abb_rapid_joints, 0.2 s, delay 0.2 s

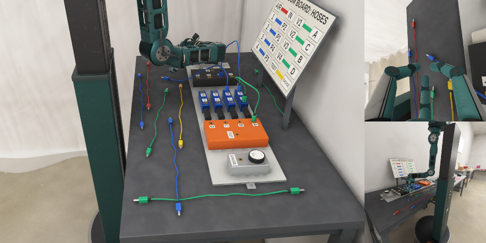R joints -27 -6 89 84 -106 82, 162 272 87, -49 52 -70, 48 -51 -72, 25, tips 0 -20 152, 18 10 152, -18 10 153. Torso joints 791. Base. Camera 46 -1031 647, 10 83 -54, 99 -12 0
MoveAbsJ [-26.9,-5.6,88.9,83.7,-105.9,82.0], vmax, fine, tool0;
g_MoveTo 24.9;
Set_thumb [0.0,-20.5,152.2];
Set_index [18.1,10.5,152.3];
Set_middle [-18.1,10.4,152.6];
Set_torso [791.1];
Set_base [0.0,0.0,0.0];

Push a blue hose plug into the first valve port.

MoveAbsJ [-31.7,-2.2,76.8,82.6,-100.6,73.7], vmax, fine, tool0;
g_MoveTo 24.8;
Set_thumb [0.0,-20.1,152.2];
Set_index [18.1,10.3,152.3];
Set_middle [-18.1,10.3,152.6];
Set_base [0.2,0.0,0.0];
